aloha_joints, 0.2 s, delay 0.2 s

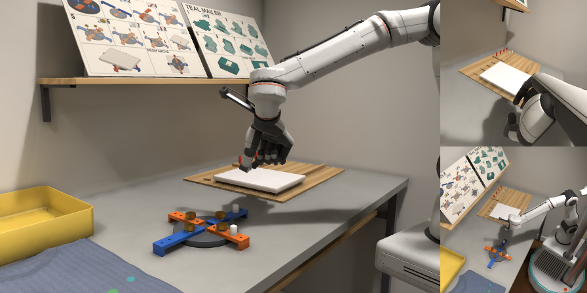R joints -56 11 105 -68 90 117, 486 331 111, 30 14 -95, 40 -91 -1, 11, tips 25 43 154, 25 90 156, 9 61 105, -14 57 94, -30 56 84. Torso joints 368. Base. Camera -278 972 358, 81 -56 -18, -57 -82 0
[-0.974, 0.196, 1.828, -1.191, 1.572, 2.040, 0.08, 0.025, 0.043, 0.154, 0.025, 0.090, 0.156, 0.009, 0.061, 0.105, -0.014, 0.057, 0.094, -0.030, 0.056, 0.084, 0.368, 0.000, 0.000, 0.000]

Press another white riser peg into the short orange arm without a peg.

[-0.704, 0.104, 1.903, -1.128, 1.274, 1.758, 0.08, 0.025, 0.043, 0.154, 0.025, 0.090, 0.156, 0.009, 0.062, 0.104, -0.014, 0.057, 0.093, -0.030, 0.056, 0.085, 0.368, 0.000, 0.000, 0.000]
